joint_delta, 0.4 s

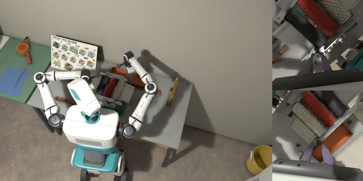R joints 111 23 -102 67 -71 94 -74, 554 -152 192, -1 0 -100, 89 46 -1, 36. L joints 108 37 -93 116 -74 91 33, 374 123 155, 0 0 -100, -72 -69 0, 27. Torso joints 351. Base. Camera -559 -346 1832, 52 6 -85, 15 -99 2

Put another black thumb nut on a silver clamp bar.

R495494499495496492500500 L464499538499482525012474 B500500500
